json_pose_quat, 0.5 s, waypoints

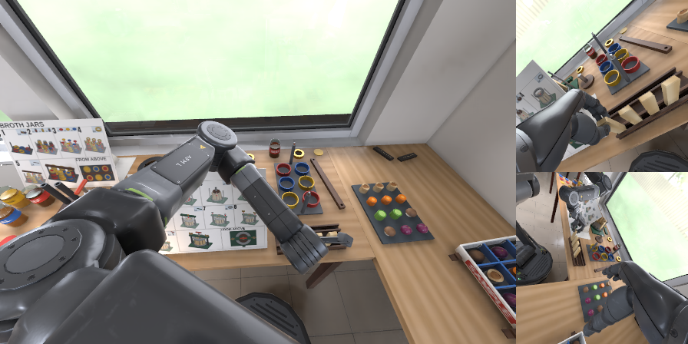R 448 -400 385, 0 0 -100, 17 99 0, 96, tips 15 -12 123, 21 106 124, 4 106 125, -13 107 122, -28 104 102. L 312 58 123, -1 0 -100, -85 -53 1, 7, tips 15 -36 124, 24 -58 126, 6 -58 125, -10 -40 60, -21 -39 54. Base. Head 27 48. Camera 63 33 685, 59 31 -75, 46 -89 0
{"right": {"position": [0.448, -0.400, 0.385], "rotation": [0.000, 0.085, 0.996, 0.000], "gripper": 0.096, "thumb": [0.015, -0.012, 0.123], "index": [0.021, 0.106, 0.124], "middle": [0.004, 0.106, 0.125], "ring": [-0.013, 0.107, 0.122], "little": [-0.028, 0.104, 0.102]}, "left": {"position": [0.312, 0.058, 0.123], "rotation": [0.002, 0.875, -0.483, -0.003], "gripper": 0.007, "thumb": [0.015, -0.036, 0.124], "index": [0.024, -0.058, 0.126], "middle": [0.006, -0.058, 0.125], "ring": [-0.010, -0.040, 0.060], "little": [-0.021, -0.039, 0.054]}, "base": [0.000, 0.000, 0.000], "head": [0.474, 0.839]}

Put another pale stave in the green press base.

{"right": {"position": [0.448, -0.401, 0.385]}, "left": {"position": [0.374, 0.089, 0.213], "rotation": [0.000, 0.923, -0.384, -0.002], "gripper": 0.000, "thumb": [0.017, -0.049, 0.119], "index": [0.022, -0.050, 0.123], "middle": [0.005, -0.052, 0.122], "ring": [-0.010, -0.042, 0.056], "little": [-0.021, -0.040, 0.052]}}
